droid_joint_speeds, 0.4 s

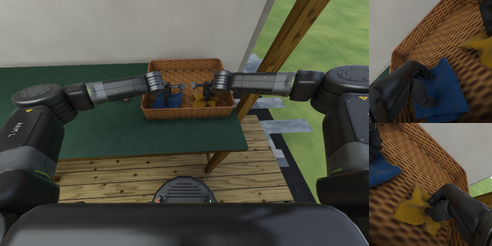R joints 92 33 -108 94 48 -56 77, 571 -119 826, 1 0 -100, 100 6 1, 0, tips 16 36 124, 22 51 126, 3 51 126, -12 48 122, -27 49 109. L joints 81 30 -93 93 43 -66 71, 566 88 824, 0 0 -100, -100 6 0, 56, tips 7 -3 124, 20 -69 126, 5 -77 126, -12 -81 123, -29 -91 109. Torso joints 258. Base. Head 0 54. Camera 97 0 1332, 52 0 -85, 0 -100 0

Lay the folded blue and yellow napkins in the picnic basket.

[0.00, 0.00, 0.00, 0.00, 0.00, 0.00, 0.00, 0.79, -0.027, -0.152, 0.043, 0.006, 0.070, 0.030, -0.001, 0.043, 0.013, 0.002, 0.019, 0.001, -0.005, 0.023, 0.005, 0.00, 0.00, 0.00, 0.00, 0.00, 0.00, 0.00, 0.26, 0.000, 0.000, 0.000, 0.003, -0.032, 0.000, -0.002, -0.021, -0.002, 0.000, -0.019, -0.002, -0.002, -0.003, 0.000, 0.000, 0.000, 0.000, 0.000, 0.00, 0.00]
